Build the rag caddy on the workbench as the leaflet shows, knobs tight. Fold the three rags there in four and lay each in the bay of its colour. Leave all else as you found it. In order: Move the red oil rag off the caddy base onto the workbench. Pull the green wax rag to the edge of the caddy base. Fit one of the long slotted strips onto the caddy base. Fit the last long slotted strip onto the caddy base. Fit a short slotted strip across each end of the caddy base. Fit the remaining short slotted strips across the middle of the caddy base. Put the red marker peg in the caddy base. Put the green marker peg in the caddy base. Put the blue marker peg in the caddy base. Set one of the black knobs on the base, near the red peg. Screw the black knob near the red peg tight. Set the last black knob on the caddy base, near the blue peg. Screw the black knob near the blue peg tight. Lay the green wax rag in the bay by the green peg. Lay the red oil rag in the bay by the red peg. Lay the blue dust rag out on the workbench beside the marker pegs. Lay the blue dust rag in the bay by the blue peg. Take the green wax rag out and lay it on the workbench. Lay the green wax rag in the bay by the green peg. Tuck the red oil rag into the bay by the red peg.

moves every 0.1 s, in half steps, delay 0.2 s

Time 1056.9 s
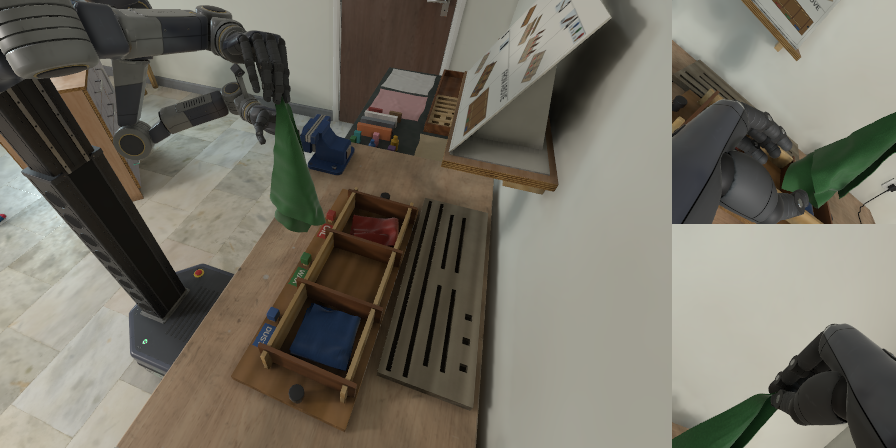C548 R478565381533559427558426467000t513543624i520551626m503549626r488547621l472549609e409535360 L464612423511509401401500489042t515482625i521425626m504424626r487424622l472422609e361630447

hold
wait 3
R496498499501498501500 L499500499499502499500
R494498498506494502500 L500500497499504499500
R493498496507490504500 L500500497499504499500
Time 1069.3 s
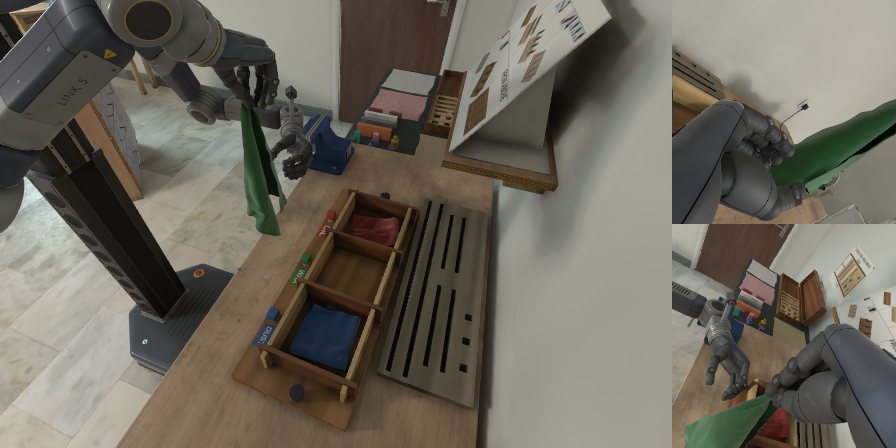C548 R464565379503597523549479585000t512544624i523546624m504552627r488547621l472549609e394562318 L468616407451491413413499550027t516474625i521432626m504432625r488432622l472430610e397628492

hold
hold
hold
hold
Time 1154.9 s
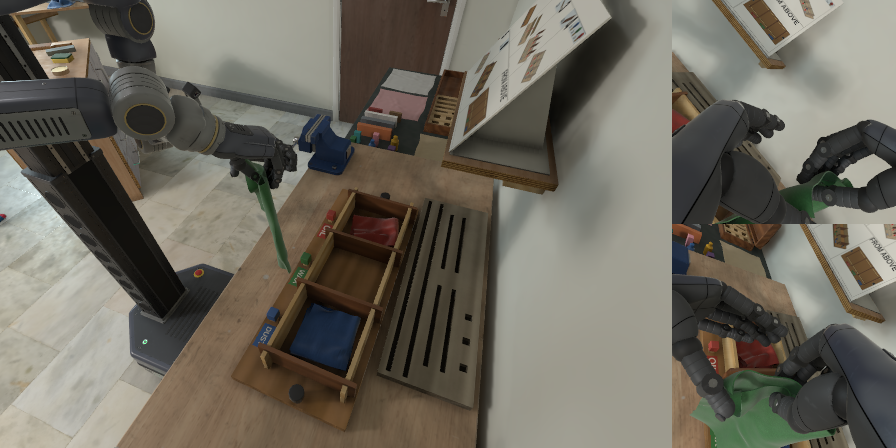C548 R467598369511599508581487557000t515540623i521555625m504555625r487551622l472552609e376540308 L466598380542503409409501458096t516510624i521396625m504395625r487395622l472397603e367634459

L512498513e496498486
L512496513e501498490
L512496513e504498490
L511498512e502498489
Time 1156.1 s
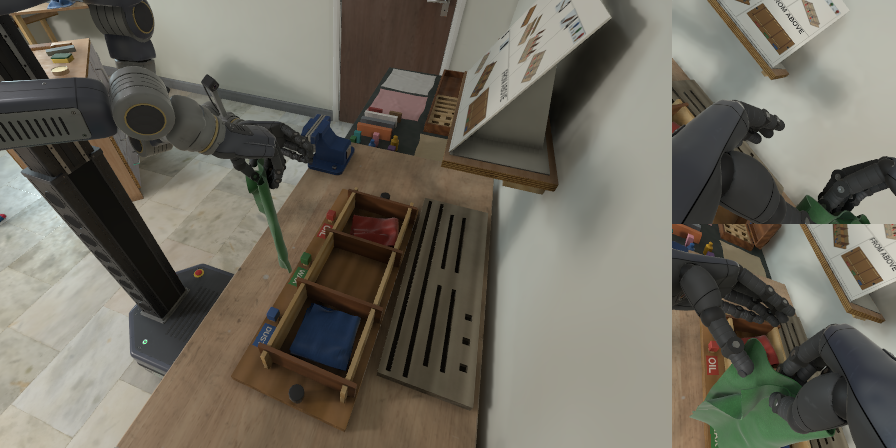C548 R467598369511599508581487557000t515540623i521555625m504555625r487551622l472552609e376540308 L473597386542503409409501458096t516510624i521396625m504395625r487395622l472397603e367634454

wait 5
L491500513
L484500524
L478500534501500501500
R499496504 L474500541501502501500m500501500r501501500
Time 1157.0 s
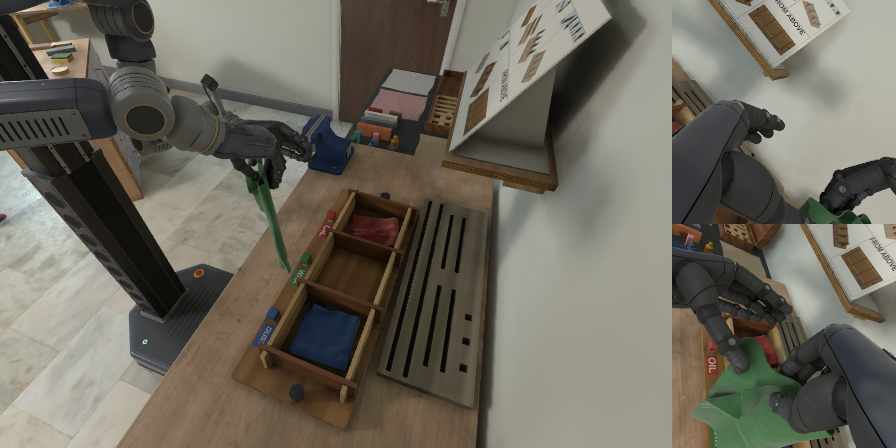C548 R467598369511599508581486557000t515540623i521555625m504555625r487551622l472552609e376540308 L472597388542503409409501458096t516510624i521396625m504395625r487395622l472397603e367634458

L474498547503506500500
R498498506500498500500 L479498548506512500500t499498501i500502501m500503500r500502500l500501501e568484643
R499500507500496500500 L483504549510516501500r500502500e554468629
R499500504500494500500 L483508549514518502500t500497500i500503500m500503500r500503500l500502501
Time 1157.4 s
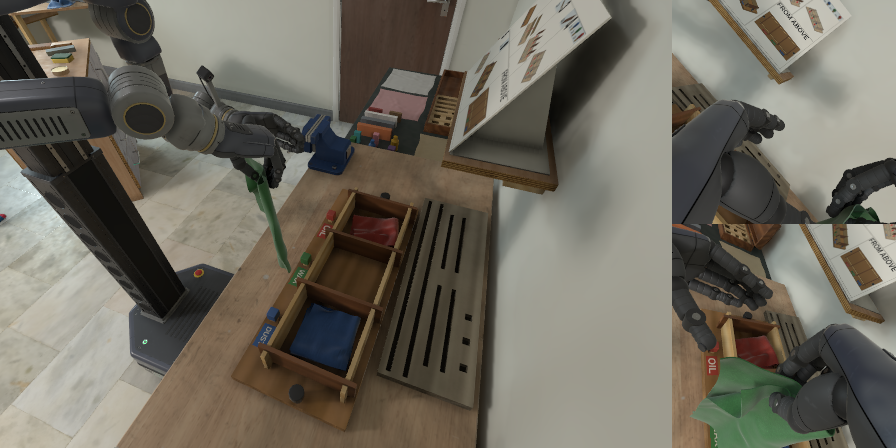C548 R467597370511599508581486557000t515540623i521555625m504555625r487551622l472552609e376540308 L467597397538506408407502462096t515510624i521397625m504397625r488396622l472398603e377634485

R497500503 L483506546516522501500t500494501m500501500
R496500504500496500500 L481506545514522502500t500497500m500503500r500503500
R496498504500494500500 L483504546514520502500t500499500i500498499
R498498506500494500500 L483504546516522501500t500499500m500503500r500503500
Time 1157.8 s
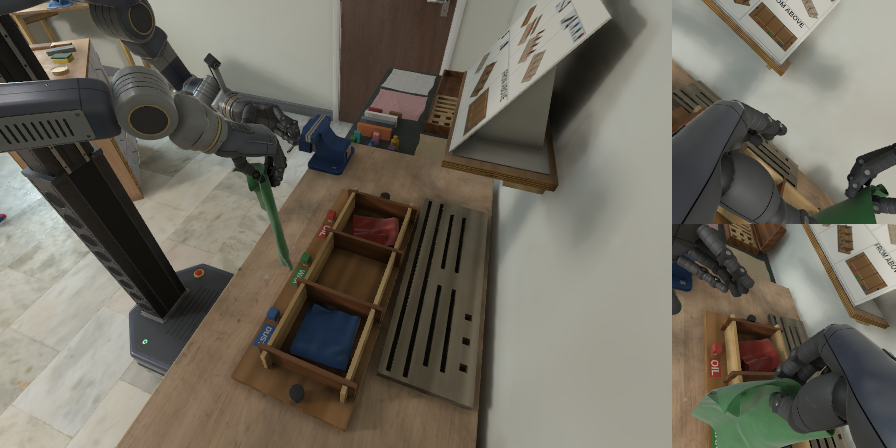C548 R467598370511599508579487560000t515540623i521555625m504555625r487551622l472552609e377541308 L464599407523517404403504477087t515504625i521404627m504400625r488400622l472400604e387621512

R498498506499496499500 L487506545516522501500i500497498
R498500506500494500500 L488506543516522501500t500498500i500496498m500503500r500503500
R496500507500492500500 L490506539518520498500i500496498
R496498510500492500500 L491508535520520496500i500492498m500501500r500502500l500497499
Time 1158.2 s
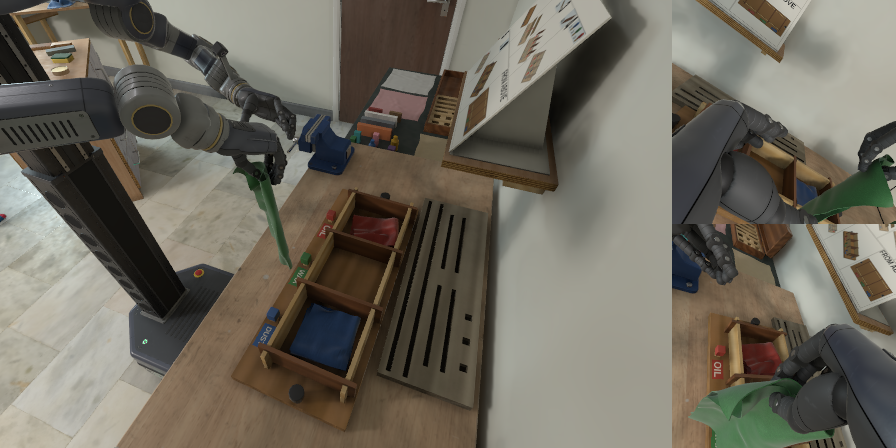C548 R467598372510599509576487563000t515540623i521555625m504555625r487551622l472552609e377543308 L460601417507528404400505494084t515503625i521405627m504403625r488403621l472400604e392596532

R497498513500490500500 L492508530518520495500t500492501i500496499m500502500
R497498513500488500500 L493508529518518495500t500497500i500500498m500503500r500502500l500504502
R497498513499488501500 L495506527519518493500t500501500i500501500m500501500r500501500l500507503
R497498513499488501500 L496508526519518493500t500496500m500503500r500502500l500506503
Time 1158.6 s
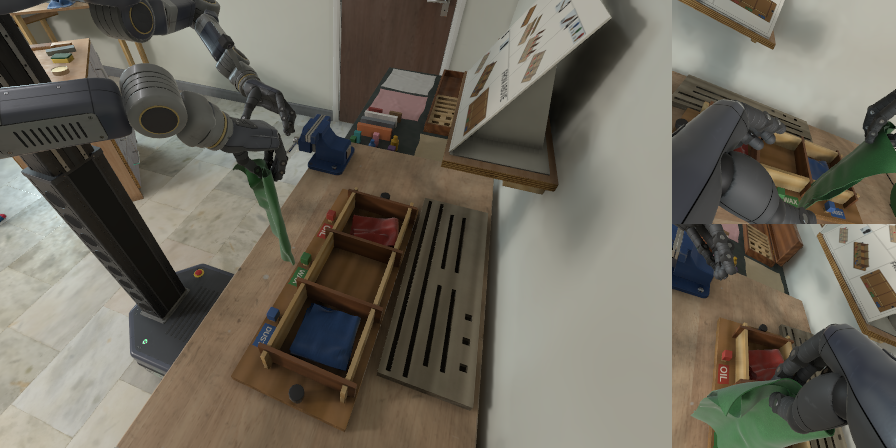C548 R467598374510599509571487569000t515540623i521555625m504555625r487551622l472552609e379545308 L458604424495541409401508509078t515498625i521402626m504406625r488405621l472400605e397572540

R497498516500488500500 L496508523519518493500t500499499i500503499m500502500
R497498516500490500500 L496508523519518493500t500498499m500503500r500503500l500501500
R497498513500490500500 L494508524519518493500i500499500
R497498513499488499500 L494508522517516493500t500492501i500502501m500503500
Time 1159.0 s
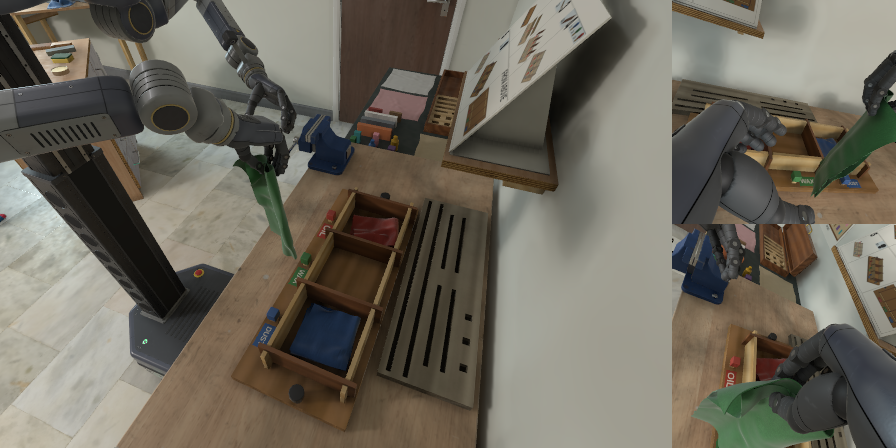C548 R467598378508599509565488575000t515540623i521555625m504555625r487551622l472552609e382547310 L458606430486555418403510524074t515497624i521406625m504408625r488407621l473407608e401552539

L495504514510510495500t500501500i500505500m501500500e505474491
Lt500502500m500499500e501500499
Lt500503499i500498499m500500501r500501500l500500501e501508501
R496498504499496501500 L496502507507506498500i500501500m500501500
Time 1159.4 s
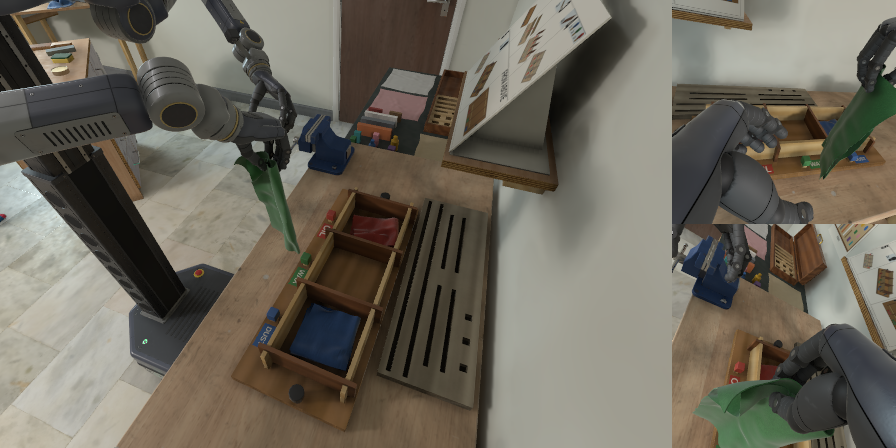C548 R467597379508599509561488578000t515540623i521555625m504555625r487551622l472552609e384548311 L457608434481562424406511532071t515496624i521409626m504410625r488409621l473408608e401544537

R496500510499490501500 L495506517515514495500e509468487
R496500510 L497504513512512495500e504480493
Lt500500501e500504500
Le498516506
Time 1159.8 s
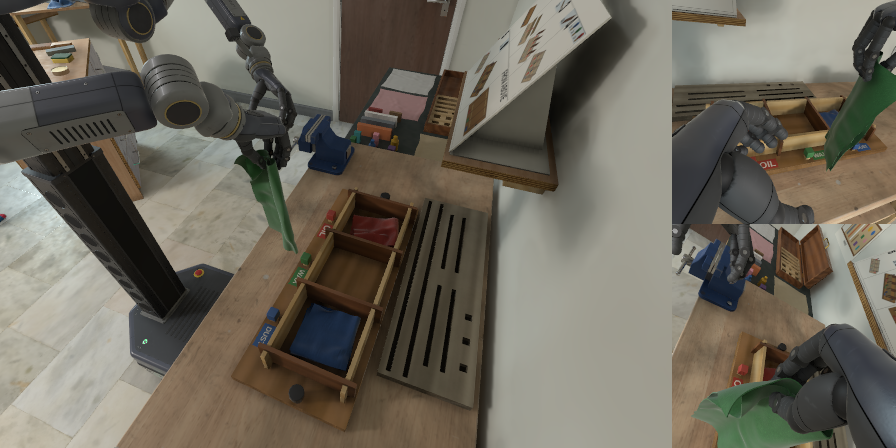C548 R466598381507599509557489581000t515540623i521555625m504555625r487551622l472552609e385549312 L457609437478567430409511539070t515496624i521410626m504411625r488410621l473410609e402541536

Le496520507
R496498502500498500500 L496502504504502498500t500498500r500501500l499499500
R496498507500492500500 L495506514511510497500t500492500i500503500m500502500
R499498510500492500500 L495506517514514496500t500499500i501500500m500501500e505482494
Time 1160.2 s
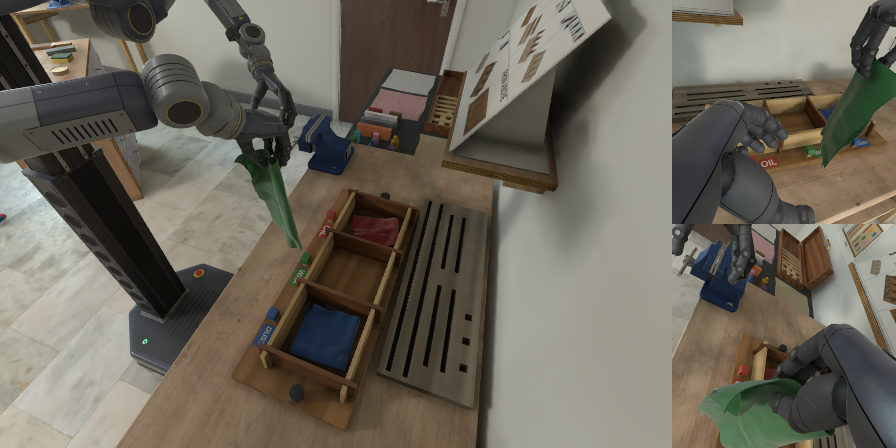C548 R466597381507599509557489581000t515540623i521555625m504555625r487551622l472552609e385549312 L456609437477568431409511540070t515496625i521410626m504411625r488410621l473410609e401543537

R499498504500496500500 Lt500493500i500505500m500503500
R497498500 Lt500503500i500500499m500499500e499512504
R496498502500498500500 L496500502503502497500t500502500i500501500m500501500r500502500l500501500
R495498509500494500500 L494502510510508495500i500499500
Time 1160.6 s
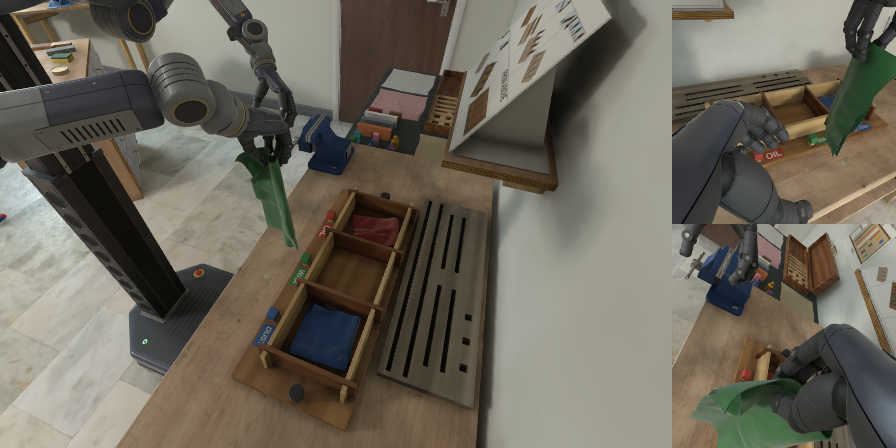C548 R467597383506599509554489584000t515540623i521555625m504555625r487551622l472552609e386550313 L456610440474573437412509547062t515490625i521414625m504413625r488410621l472409609e401542537

R497498513500490500500 L494506519515516492500t500500499i500502500m500501500r500502500l500502500e507484493
R498498514499488501500 L494510522516518491500t500494500i500505500m500501500e501494499
R497500516499488501500 L493510520516518488500t500499500i500502500m500502500r500502500l500502500e495500503
R497498516500488500500 L493508520515516486500e495504503
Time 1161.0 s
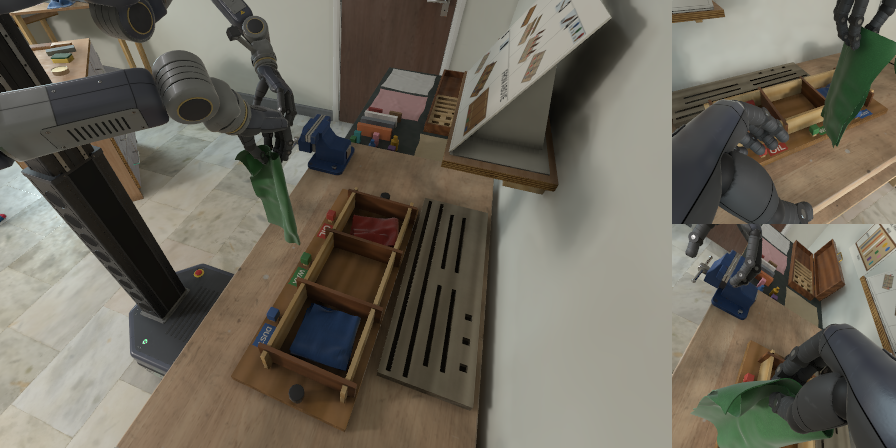C548 R466597385505599509548490587000t515540623i521555625m504555625r487551622l472552609e389550314 L455612443473580446417509556062t515491624i521415625m504413625r488413621l472412609e400540536

R495498517500488500500 L491508519516516485500t500501500m500502500r500502500e496500502
R497498516499490499500 L488508516515516484500e497498500
R497498516499490499500 L488508513512516484500i500501500r500502500l500501500
R497498516500490500500 L490508515512516484500t500494500i500504500m500501500
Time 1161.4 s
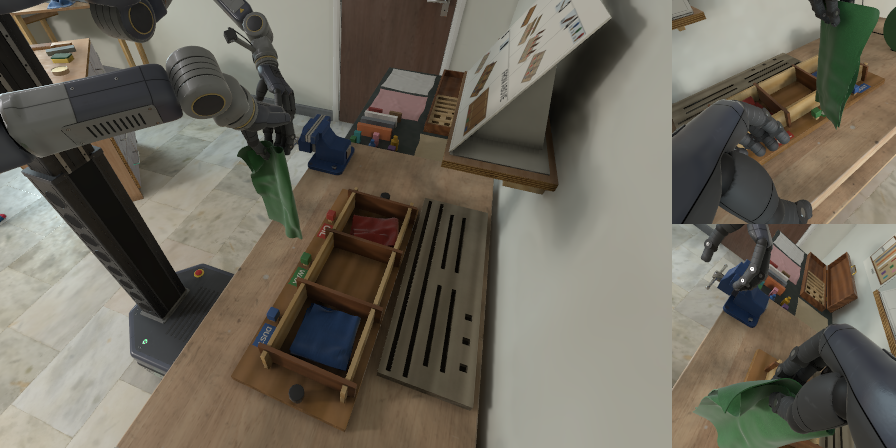C548 R466597389504600509540490591000t515540623i521555625m504555625r487551622l472552609e392552317 L454615448476588459426511567060t515491625i521415625m504415625r488415621l472413609e398540537

R497498516500490500500 L491510516513516482500t500501500i500501500r499502500l500502500e492506503
R497498516500488500500 L491510516513516482500t500494500i500504500m500503500
R498498514500490500500 L490508515512516484500t500500499i500501500m499500500r500502500l500502500
R497498516500490500500 L490508515512516484500t500494500i500503500m500501500
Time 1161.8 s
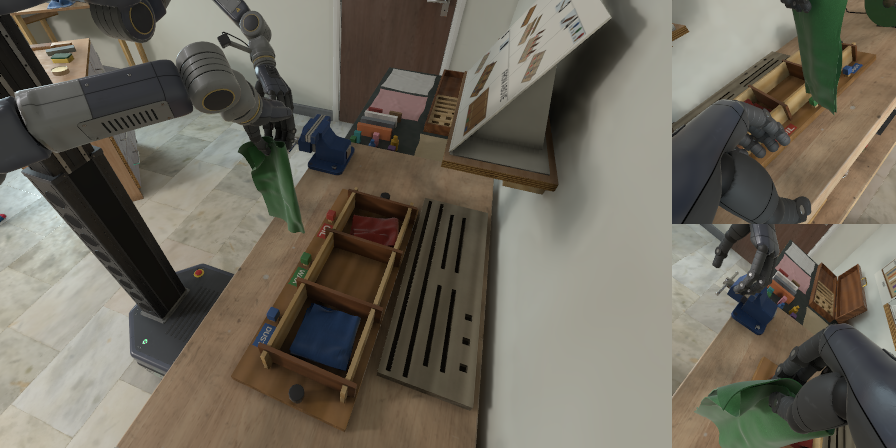C548 R466597393503600509533490594000t516540623i521555625m504555625r487551622l472552609e395553320 L453617452484594470436513576056t515489625i521418625m504417625r487417621l472415609e396541538

R497498516500490500500 L488510513512516484500t500501500i501500500m500502500r500502500l500501500
R497498516500490500500 L487510515513516482500t500501500i500499500r500501500
R497498516500490500500 L488510516513516482500t500501500i500501500m500502500r500501500l500501500e493506502
R497498516499488499500 L490510515513516485500i500501500r500501500e495506503
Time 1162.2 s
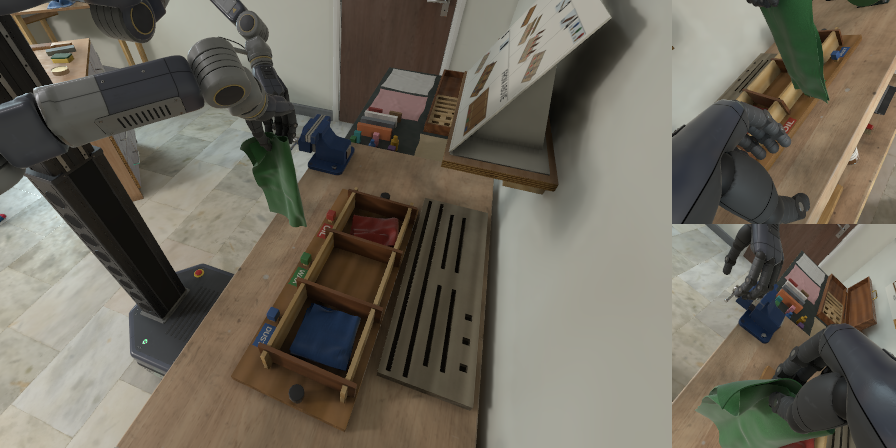C548 R466597397502600509526491596000t516540623i521555625m504555625r487551622l472552609e397553323 L452620456493598481448513584052t515486624i521420625m504419625r487419621l472417609e394540539

R497500516499490499500 L491508513512514487500t500498500i500501500l500501500
R498500511500492500500 L491506510511510488500t500499500m500501500r500501500
R496498507 L492504506507508493500
R496498502500498500500 L496500502503504497500
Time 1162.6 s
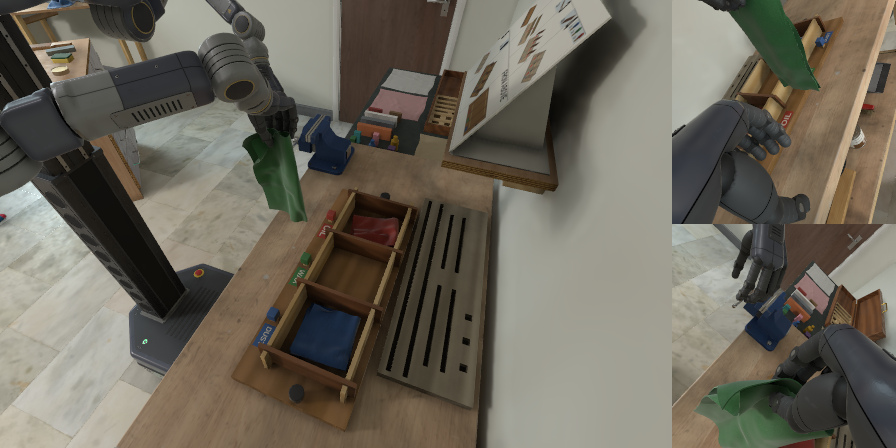C548 R466597400502600508518491598000t516541623i521555625m504555625r487551622l472552609e400554326 L450622460502599490458510590050t515486624i521420625m504420625r487420621l472418609e391540539

hold
R497498497
hold
hold
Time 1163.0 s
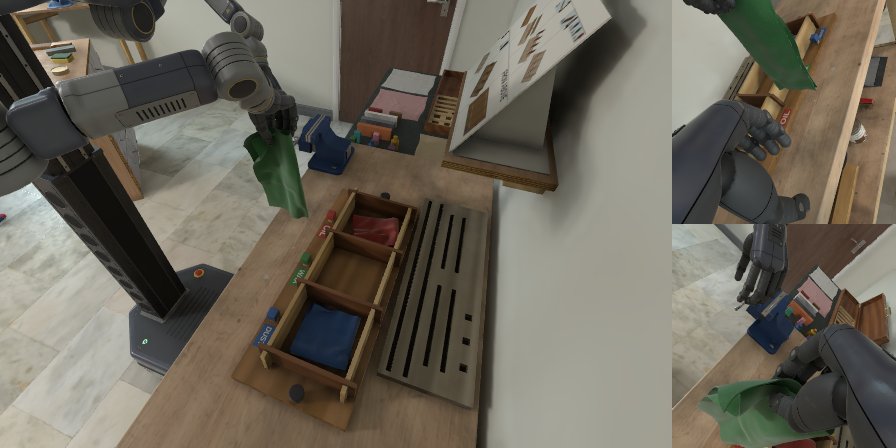C548 R466597400502600508517491598000t516541623i521555625m504555625r487551622l472552609e400554327 L450622460503600491460510591050t515486624i521420625m504420625r488420621l472418609e391540539

hold
hold
R496498496 L497498497
hold
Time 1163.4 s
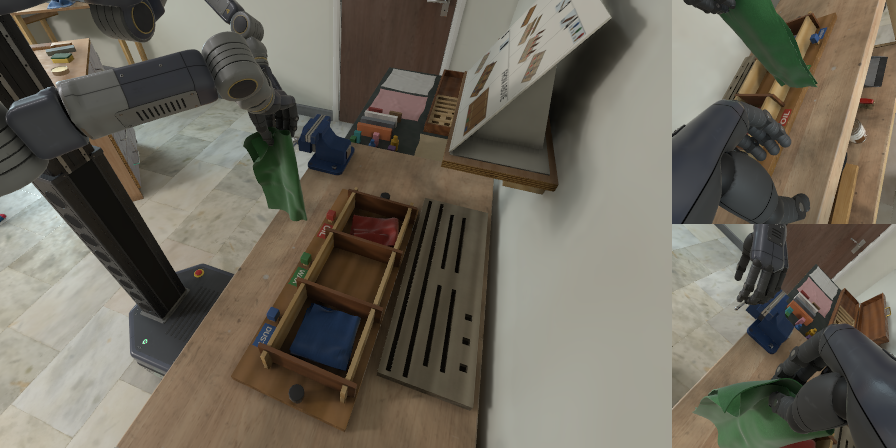C548 R466597400502600508517491598000t516541623i521555625m504555625r487551622l472552609e400554327 L450622460503600491460510591050t515486624i521420625m504420625r488420621l472418609e391540539

hold
hold
L496500499
Le496522507
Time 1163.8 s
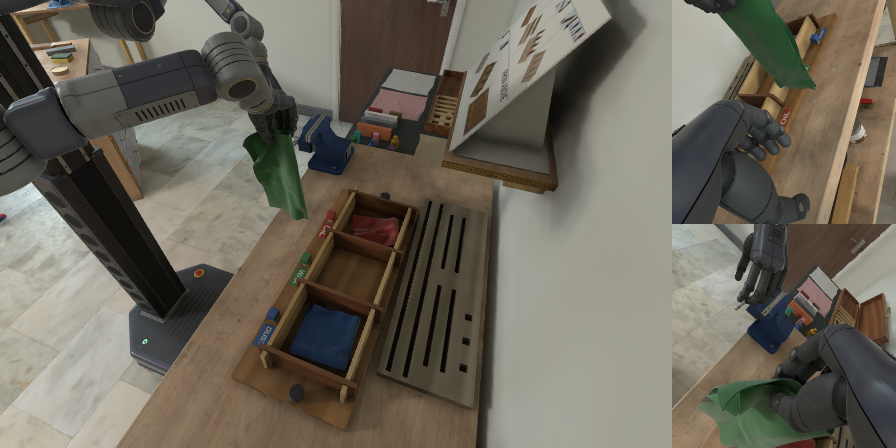C548 R466597400502600508517491598000t516541623i521555625m504555625r487551622l472552609e400554327 L450622460503600491460510591050t515486624i521420625m504420625r488420621l472418609e391540539

Le494540510
Le489544512
hold
Le500514503
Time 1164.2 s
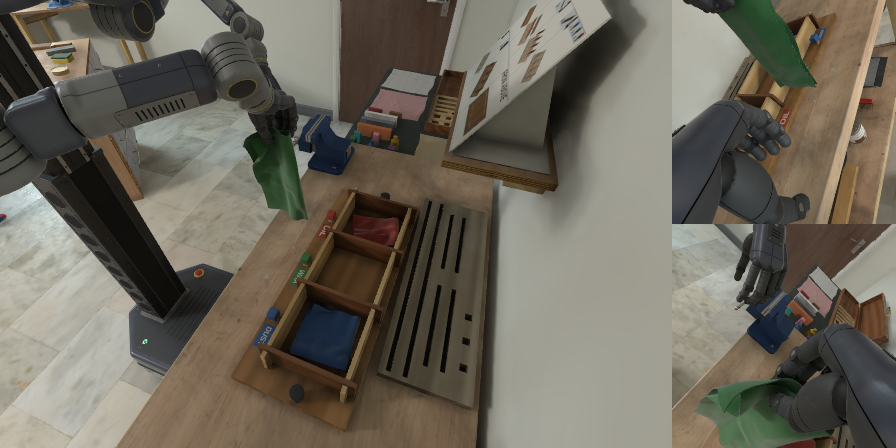C548 R466597400502600508517491598000t516541623i521555625m504555625r487551622l472552609e400554327 L450622460503600491460510591050t515486624i521420625m504420625r488420621l472418609e390544541

hold
hold
hold
hold
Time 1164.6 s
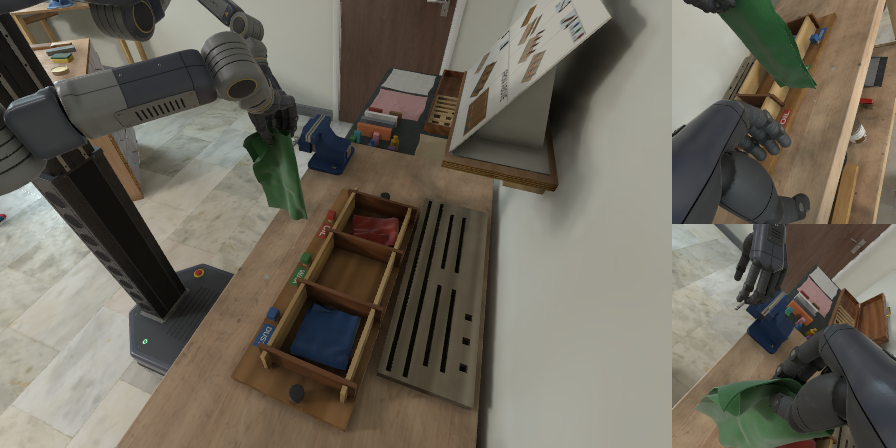C548 R466597400502600508517491598000t516541623i521555625m504555625r487551622l472552609e400554327 L450622460503600491460510591050t515486624i521420625m504420625r488420621l472418609e389548542

B503500500
B511500500
B521500500
B531500500
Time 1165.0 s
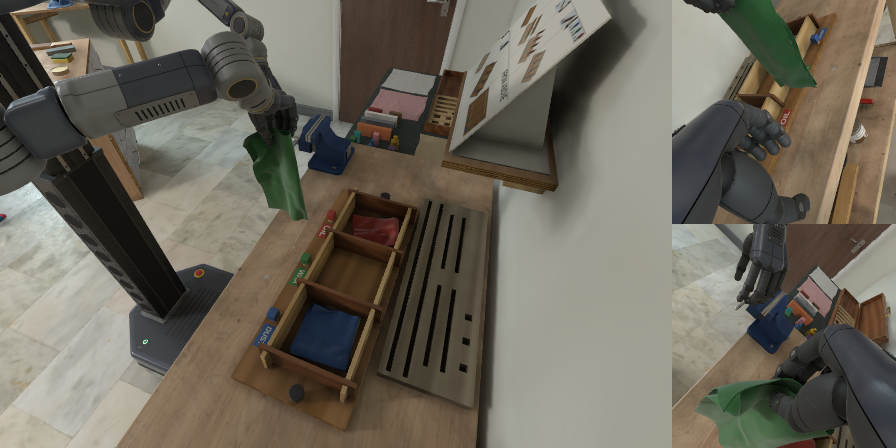C548 R467596400502600508517491598000t516541623i521555625m504555625r487551622l472552609e402554326 L451622460504599491460510591050t515486624i521420625m504420625r488420621l472418609e391548541

B539499499
B545499499
B548500499
B549500500
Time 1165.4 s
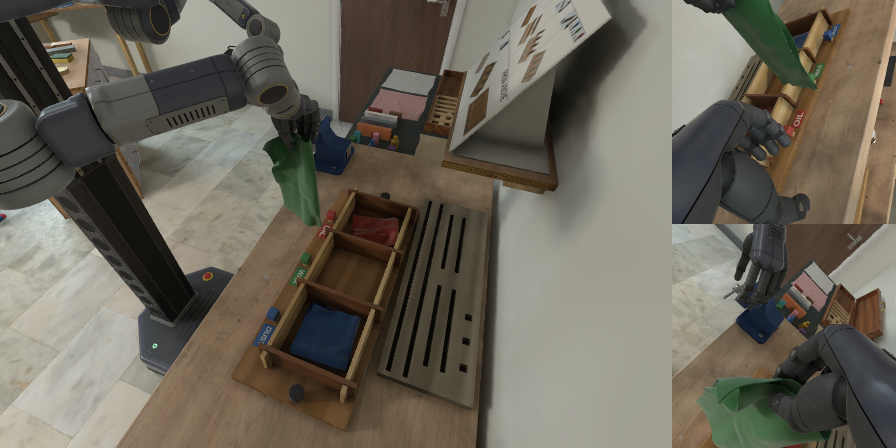C548 R483597393502600508518491598000t516541623i521555625m504555625r487551622l472552609e417554320 L467623454503600491460510591050t515486624i521420625m504420625r488420621l472418609e406549535

B548499500
B545499499
B540500499
B532500500
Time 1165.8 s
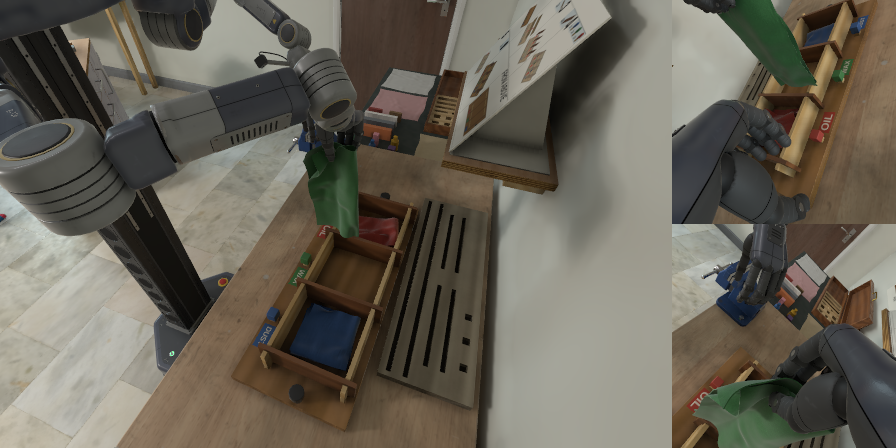C548 R503597386502600508518491598000t516541623i521555625m504555625r487551622l472552609e436553313 L487623446503600491460510591050t515486624i521420625m504420625r488420621l472418609e426548528

B523500500
B513500500
hold
L492496500
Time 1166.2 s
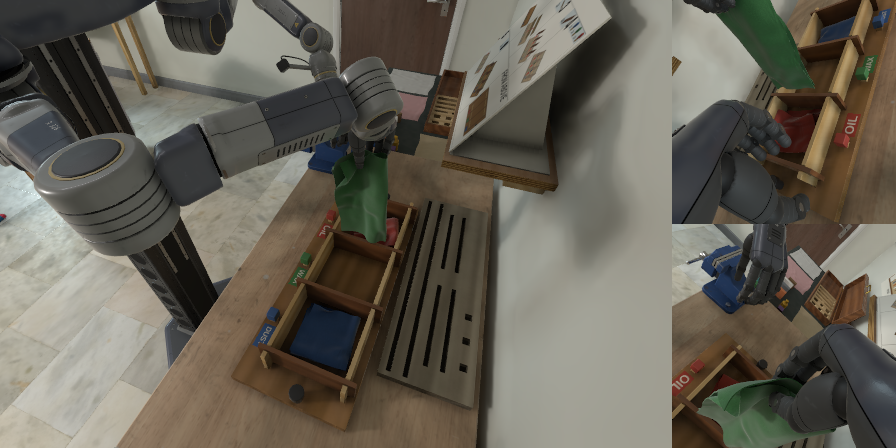C548 R514597382501600509518491598000t516541623i521555625m504555625r487551622l472552609e446553309 L498623442503600491460510591050t515486624i521420625m504420625r488420621l472418609e435548524

hold
hold
hold
hold
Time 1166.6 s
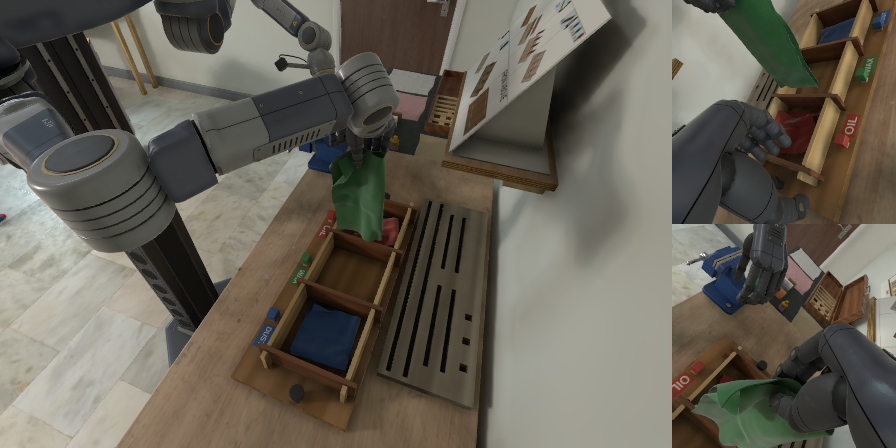C548 R512596382502600508518491598000t516541623i521555625m504555625r487551622l472552609e446553309 L496622443503600491460510591050t515486624i521420625m504420625r488420621l472418609e436548524

hold
hold
hold
hold
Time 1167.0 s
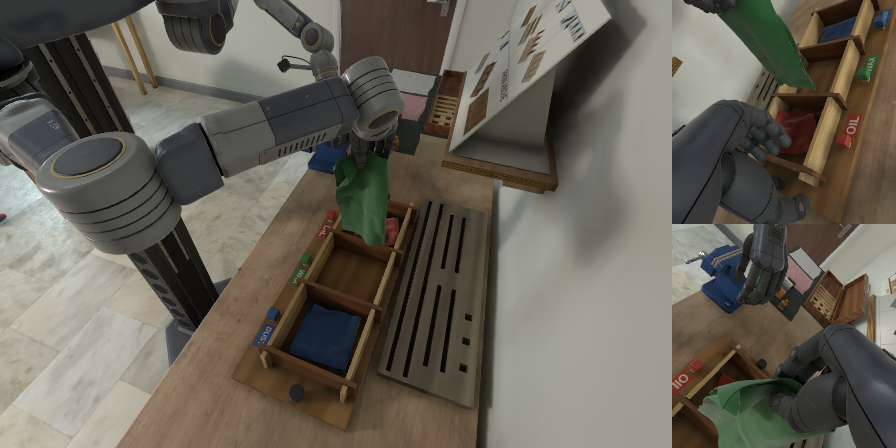C548 R513597382502600508518491598000t516541623i521555625m504555625r487551622l472552609e447554309 L497623442503600491460510591050t515486624i521420625m504420625r488420621l472418609e436548524

hold
hold
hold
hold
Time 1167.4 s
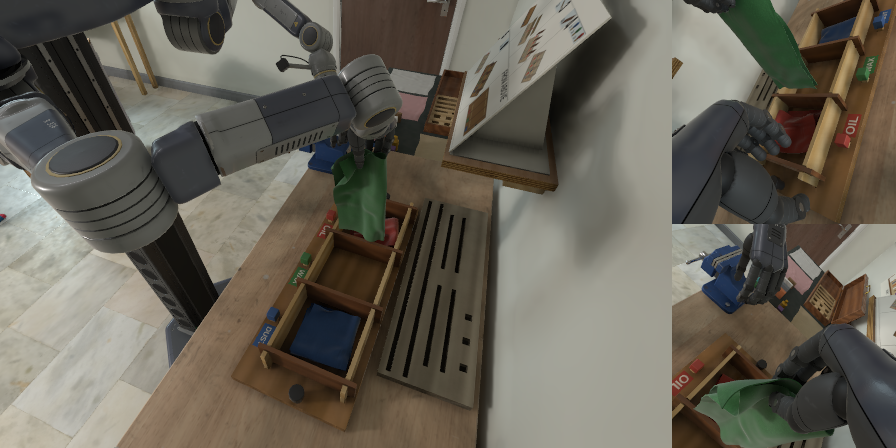C548 R513597382502600508518491598000t516541623i521555625m504555625r487551622l472552609e447554309 L497622442503600491460510591050t515486624i521420625m504420625r488420621l472418609e436548524

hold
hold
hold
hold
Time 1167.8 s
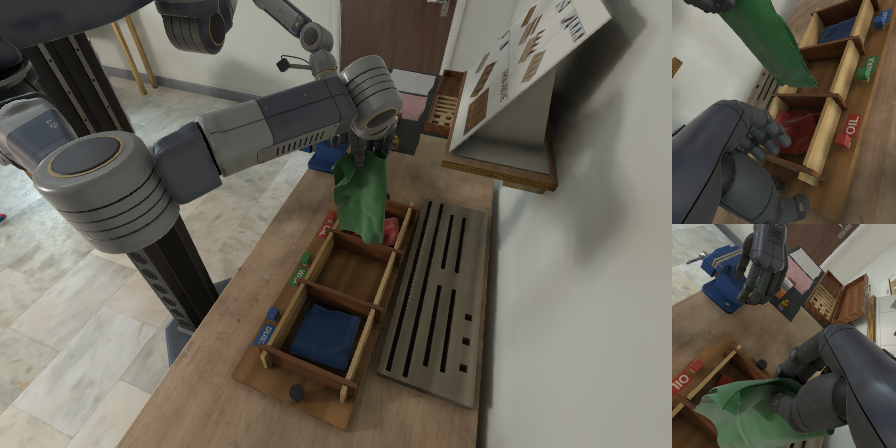C548 R513597382502600508518491598000t516541623i521555625m504555625r487551622l472552609e446554309 L497622442503600491460510591050t515486624i521420625m504420625r488420621l472418609e436548524

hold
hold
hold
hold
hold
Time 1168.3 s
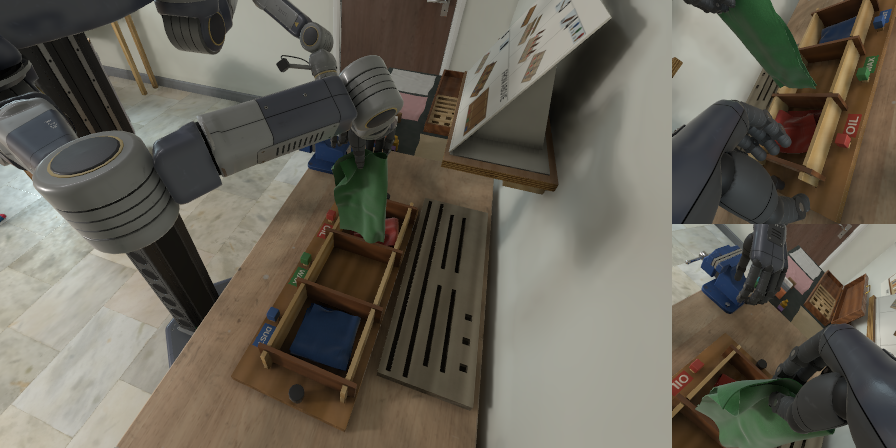C548 R513597382502600508518491598000t516541623i521555625m504555625r487551622l472552609e447554309 L497622442503600491460510591050t515486624i521420625m504420625r488420621l472418609e436548524

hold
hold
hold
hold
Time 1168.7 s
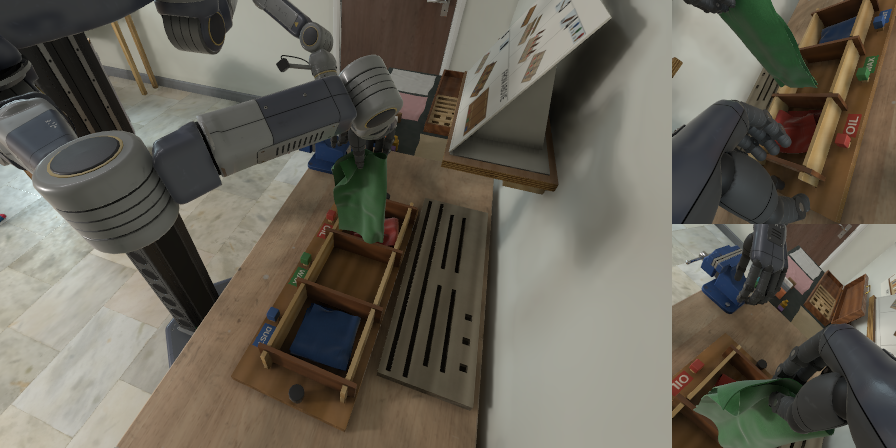C548 R513597382502600508518491598000t516541623i521555625m504555625r487551622l472552609e447553309 L497622442503600491460510591050t515486624i521420625m504420625r488420621l472418609e436548524

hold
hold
R499500504
R501502511
R502502518
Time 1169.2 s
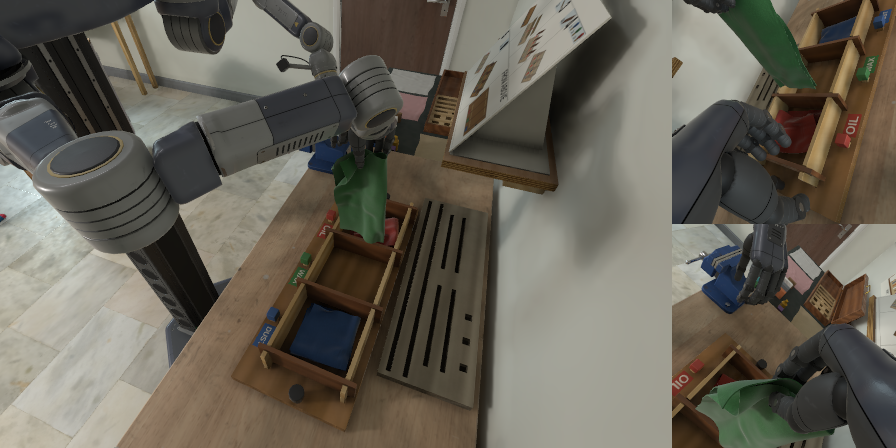C548 R513597382502600509518491598000t516541623i521555625m504555625r487551622l472552609e447554309 L497622442503600491460510591050t515486624i521420625m504420625r488420621l472418609e436548524

R504502522
R504504522500502500500
R504504522
R504506522
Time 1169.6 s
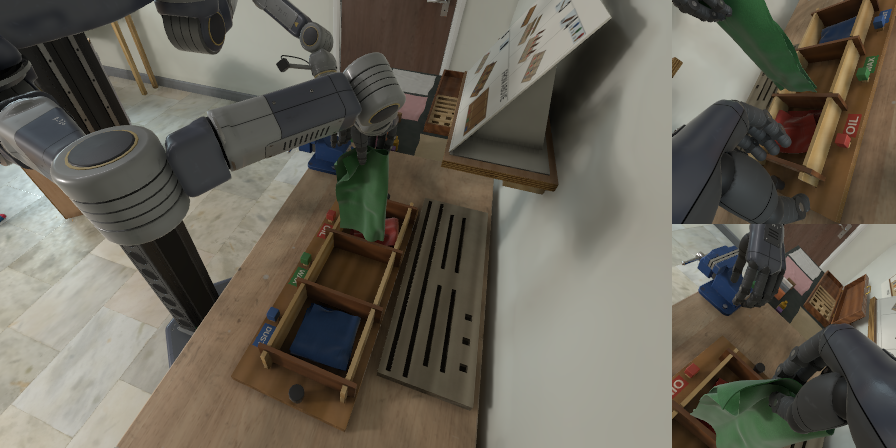C548 R515598387501600508518491598000t516541623i521555625m504555625r487551622l472552609e449554313 L497622442503600491460510591050t515486624i521420625m504420625r488420621l472418609e436548524

R504508522
R504514517
R501518511
R500522506499502499500
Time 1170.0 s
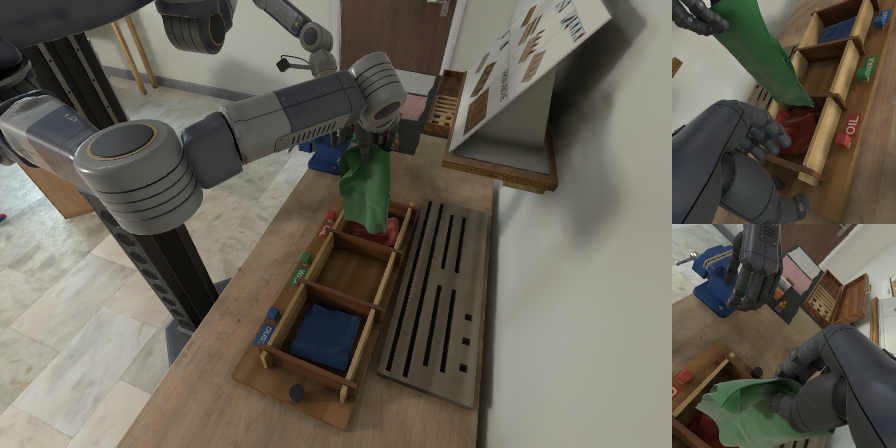C548 R516600392501600508518491598000t516541623i521555625m504555625r487551622l472552609e451555316 L497622442503600491460510591050t515486624i521420625m504420625r488420621l472418609e436548524

R499524501
R494522495
R492520488
R490514481499500501500
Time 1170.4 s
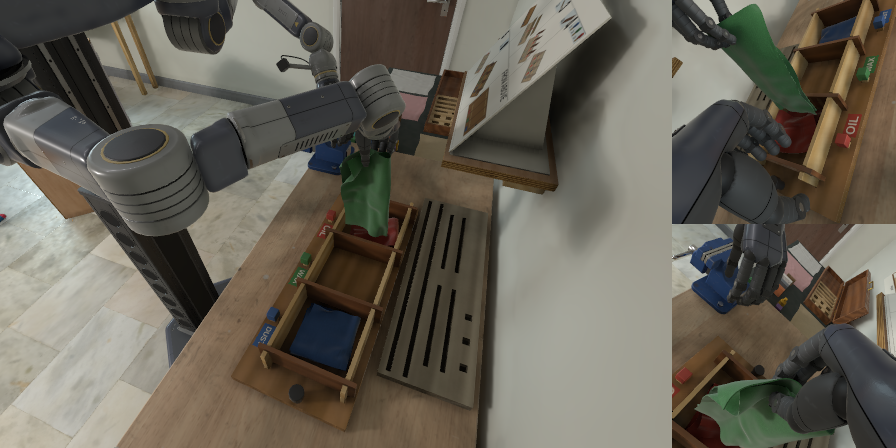C548 R516606393502600508519492598000t516541623i521555625m504555625r487551622l472552609e452557317 L497622442503600491460510591050t515486624i521420625m504420625r488420621l472418609e436548524

R489508477
R487504475
R487504475
R489506474
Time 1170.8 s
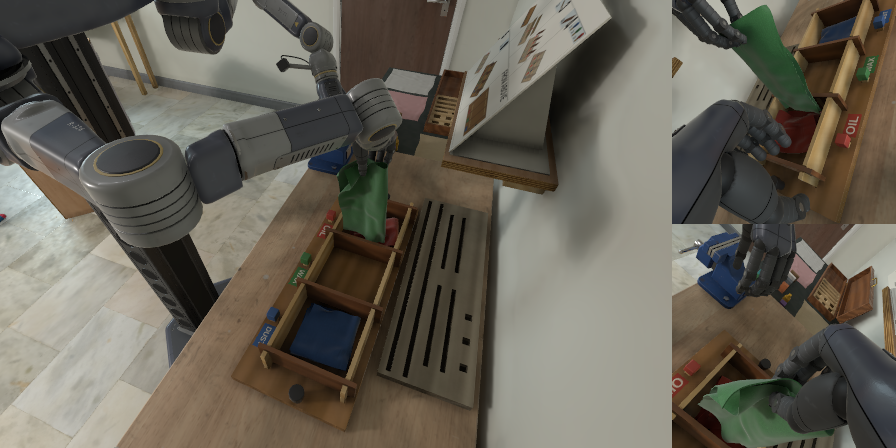C548 R515608388501600507519493598000t516541623i521555625m504555625r487551622l472552609e450558313 L497622442503600491460510591050t515486624i521420625m504420625r488420621l472418609e436548524

R489506474
R487508475501500499500
R489510477
R489510477503498500500
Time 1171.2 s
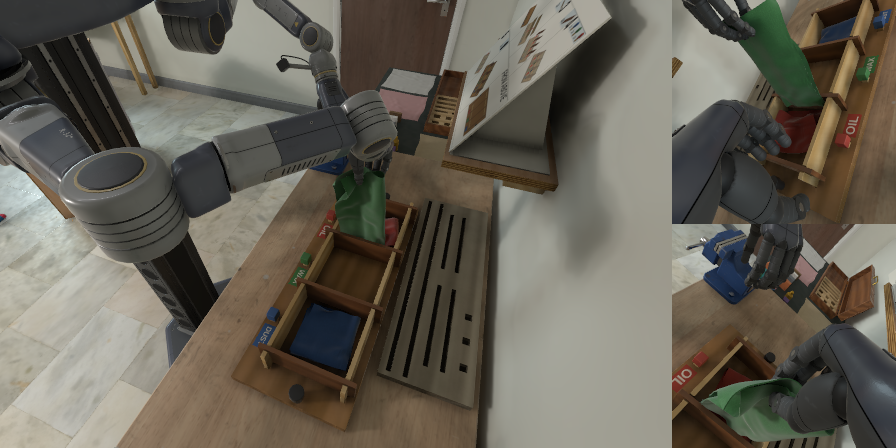C548 R513610383502600507519492598000t516541623i521555625m504555625r487551622l472552609e447559309 L497622442503600491460510591050t515486624i521420625m504420625r488420621l472418609e436548524

R490512475
R492512476503500500500
R492512476
R490512478503500500500
